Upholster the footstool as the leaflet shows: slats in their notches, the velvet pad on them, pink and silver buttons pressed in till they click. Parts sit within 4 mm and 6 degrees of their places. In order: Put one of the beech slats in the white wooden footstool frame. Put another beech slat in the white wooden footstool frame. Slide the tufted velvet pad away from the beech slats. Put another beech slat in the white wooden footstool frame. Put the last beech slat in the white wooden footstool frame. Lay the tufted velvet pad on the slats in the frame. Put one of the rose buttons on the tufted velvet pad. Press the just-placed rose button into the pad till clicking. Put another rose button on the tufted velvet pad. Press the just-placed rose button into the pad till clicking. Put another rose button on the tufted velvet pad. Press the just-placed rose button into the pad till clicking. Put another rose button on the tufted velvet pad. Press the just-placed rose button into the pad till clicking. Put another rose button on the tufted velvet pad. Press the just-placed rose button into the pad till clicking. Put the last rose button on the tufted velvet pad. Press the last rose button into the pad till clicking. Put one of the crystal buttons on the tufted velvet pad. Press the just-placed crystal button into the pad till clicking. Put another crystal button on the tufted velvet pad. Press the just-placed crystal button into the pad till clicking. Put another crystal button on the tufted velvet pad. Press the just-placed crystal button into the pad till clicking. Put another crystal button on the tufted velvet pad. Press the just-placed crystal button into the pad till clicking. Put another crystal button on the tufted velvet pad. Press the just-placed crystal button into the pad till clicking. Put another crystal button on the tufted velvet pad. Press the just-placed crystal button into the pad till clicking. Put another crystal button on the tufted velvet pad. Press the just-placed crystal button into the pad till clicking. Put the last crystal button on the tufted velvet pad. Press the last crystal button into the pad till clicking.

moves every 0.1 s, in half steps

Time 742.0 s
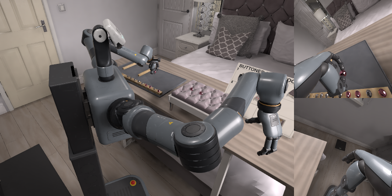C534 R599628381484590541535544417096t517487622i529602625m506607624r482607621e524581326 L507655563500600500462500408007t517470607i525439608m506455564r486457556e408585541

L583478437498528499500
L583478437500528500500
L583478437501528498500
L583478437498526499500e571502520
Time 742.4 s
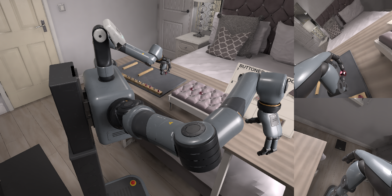C534 R599628381484590541535544417096t517487622i529602625m506607624r482607621e524581326 L525650550500600500443500418007t517470607i525439608m506455564r486457556e422587548

L585478436498526499500
L585478436501526498500
L585480436501526498500
L585478436500526500500
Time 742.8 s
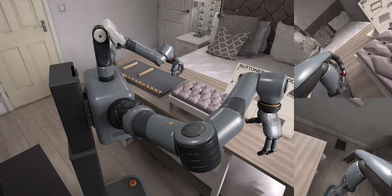C534 R599628381484590541535544417096t517487622i529602625m506607624r482607621e524581326 L544646535500600500428500431007t517470607i525439608m506455564r486457556e440588550

L582480436500524500500e583498494
L583484435501522498500e584496488
L585490436499522497500
L586494434499520497500
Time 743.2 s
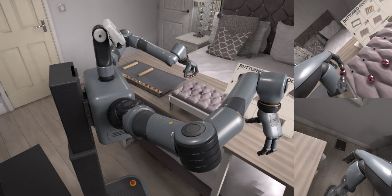C534 R599628381484590541535544417096t517487622i529602625m506607624r482607621e524581326 L563642521500600500416500445007t517470607i525439608m506455564r486457556e460588548

L585498436501516498500
L583500437501514498500e586506463
L581504438e583506456
L575512444e575510453
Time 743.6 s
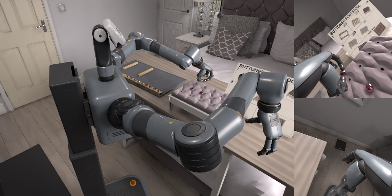C534 R599628381484590541535544417096t517487622i529602625m506607624r482607621e524581326 L581642506499600500411500454007t517470607i525439608m506455564r486457556e479589539

L551528462
L526538481
L508528495
L500512500
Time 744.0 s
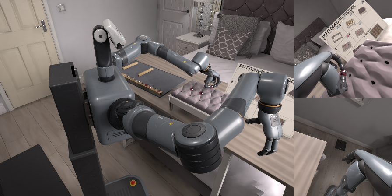C534 R599628381484590541535544417096t517487622i529602625m506607624r482607621e524581326 L589649500500600500411500454007t517470607i525439608m506455564r486457556e487593534

hold
hold
hold
L499500502
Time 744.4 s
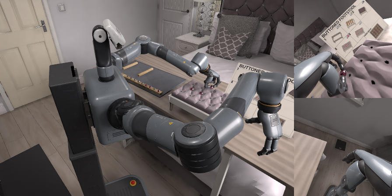C534 R599628381484590541535544417096t517487622i529602625m506607624r482607621e524581326 L589649500500600500412500453007t517470607i525439608m506455564r486457556e487593534

hold
hold
hold
L499500502
hold
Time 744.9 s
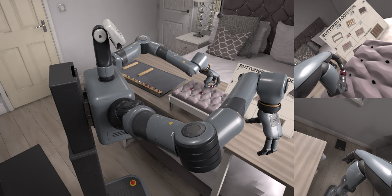C534 R599628381484590541535544417096t517487622i529602625m506607624r482607621e524581326 L589649501500600500412500453007t517470607i525439608m506455564r486457556e487593534

hold
hold
L499500497
L503502492
L504502491499502502500
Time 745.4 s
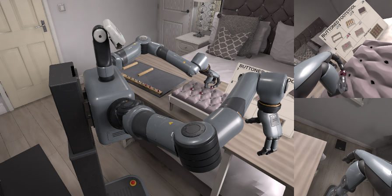C534 R599628381484590541535544417096t517487622i529602625m506607624r482607621e524581326 L589649500500600500412500453007t517470607i525439608m506455564r486457556e487593534

L505502492
L504504493
L500508496
L498510499
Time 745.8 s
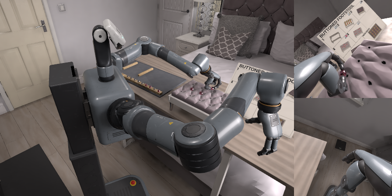C534 R599628381484590541535544417096t517487622i529602625m506607624r482607621e524581326 L589651498500600500411500454007t517470607i525439608m506455564r486457556e488594533

L500508500
L500508500
L500508500
L500506500
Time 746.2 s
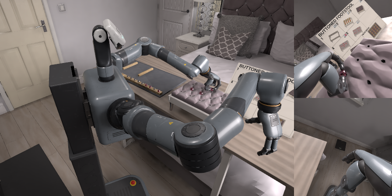C534 R599628381484590541535544417096t517487622i529602625m506607624r482607621e524581326 L590652499500600500411499454007t517470607i525439608m506455564r486457556e488595533

L500506500
L500506500
hold
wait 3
L498502499t502495498i499506497
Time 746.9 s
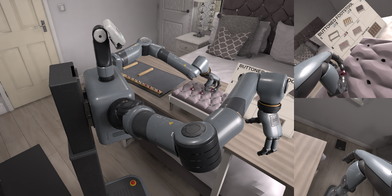C534 R599628381484590541535544417096t517487622i529602625m506607624r482607621e524581326 L590653499500600500411500454007t517470607i525439608m506455564r486457556e489595533

L500504500t501498499i500502499
L500504500t500501500i500499500
L500504500t500501500
Lt500502500i500498500
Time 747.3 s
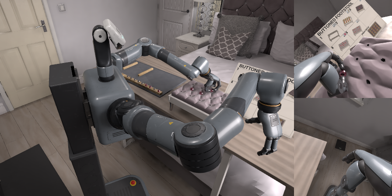C534 R599628381484590541535544417096t517487622i529602625m506607624r482607621e524581326 L590654499500600500411500454009t517471607i525437609m506455564r486457556e489596533

L500498500t500503500i500498500
L498488499t500504501i501496500
L500480500t500503500m500501502r500501502
L508482505i500497500m500500506r500501505
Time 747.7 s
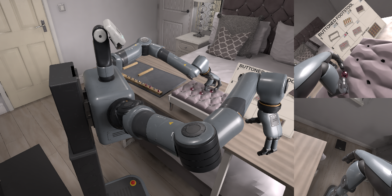C534 R599628381484590541535544417096t517487622i529602625m506607624r482607621e524581326 L590652498500600500411499454014t517475607i526433609m506455564r486458557e488595533

L518488512m500500506r500501505
L522498514m500500506r500501505
L522506514t501500501m500500505r500501505
L513516509m500501504r500501505e506502494
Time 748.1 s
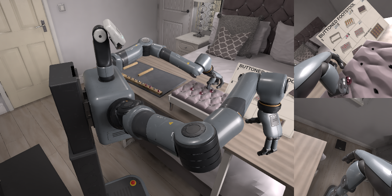C534 R599628381484590541535544417096t517487622i529602625m506607624r482607621e524581326 L594651501499600500411499454015t517476607i526432609m506456572r487459563e490596532

L503522502m500501503
L498520499
L500520500m500500501
hold
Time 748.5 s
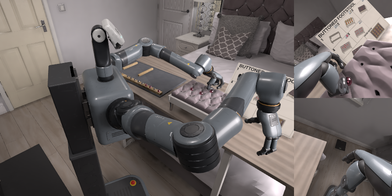C534 R598628381484590541535544417096t517487622i529602625m506607624r482607621e524581326 L594652501500600499411500454014t517475606i526432609m506457575r487460567e491596531

hold
L501496503t500502502
L497476505t501502503
L475456520
